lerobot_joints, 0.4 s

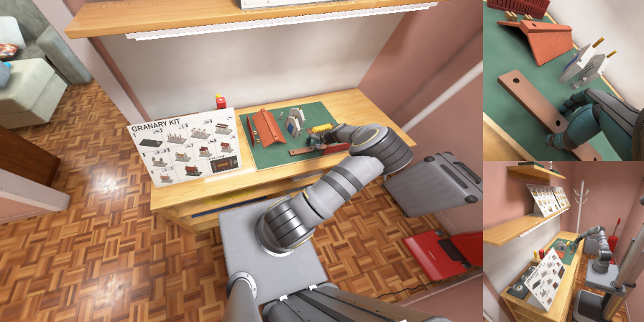R joints 76 51 29 92 6 25 -63, 407 -348 29, -12 1 -99, 99 -4 -12, 45, tips 12 11 105, 18 68 106, 3 68 106. Torso joints 578. Base. Head -15 58. Camera 6 140 716, 51 -14 -85, -26 -97 0
{"j1.pos": 75.8, "j2.pos": 50.6, "j3.pos": 29.3, "j4.pos": 91.5, "j5.pos": 6.2, "j6.pos": 25.1, "j7.pos": -62.6, "grip.pos": 56, "thumb_x.pos": 12.4, "thumb_y.pos": 10.6, "thumb_z.pos": 104.9, "index_x.pos": 17.5, "index_y.pos": 68.0, "index_z.pos": 105.6, "middle_x.pos": 3.1, "middle_y.pos": 68.5, "middle_z.pos": 105.5, "t1.pos": 577.7, "forward.pos": 0.0, "left.pos": 0.0, "turn_left.pos": 0.0, "pan.pos": -15.0, "tilt.pos": 57.9}

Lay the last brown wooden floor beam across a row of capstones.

{"j1.pos": 75.8, "j2.pos": 51.2, "j3.pos": 29.3, "j4.pos": 91.4, "j5.pos": 6.1, "j6.pos": 24.6, "j7.pos": -62.9, "grip.pos": 48, "thumb_x.pos": 12.4, "thumb_y.pos": 17.6, "thumb_z.pos": 104.9, "index_x.pos": 17.5, "index_y.pos": 63.0, "index_z.pos": 105.6, "middle_x.pos": 3.1, "middle_y.pos": 63.4, "middle_z.pos": 105.5, "t1.pos": 577.7, "forward.pos": 0.1, "left.pos": -0.2, "turn_left.pos": 0.0, "pan.pos": -15.0, "tilt.pos": 57.9}
